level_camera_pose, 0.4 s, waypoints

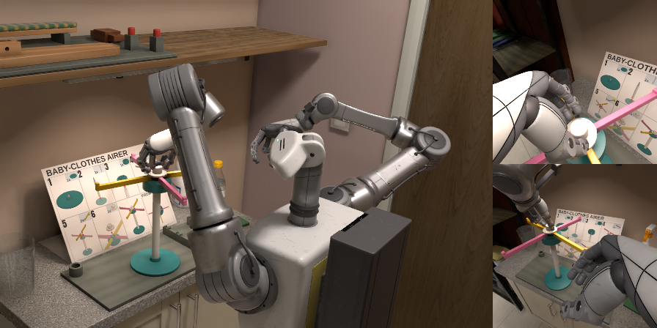R 95 557 1498, -30 81 -50, -86 0 51, 34, tips 15 26 134, 25 76 135, 7 76 136, -11 43 71. L -208 589 1474, -16 92 36, 91 -1 41, 37, tips 14 -24 134, 26 -77 135, 7 -77 135, -11 -43 71. Base. Camera 922, 3 36 93, 100 -8 0
R524639624470581450414500551034t500500500i500500500m500500500r500500500 L448647618484592536591499541037t500500500i500500500m500500500r500500500 B500500500

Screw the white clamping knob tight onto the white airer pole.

R524639625470581450414500551034t500499500i500500501 L449648619467592521556501583037m500501500
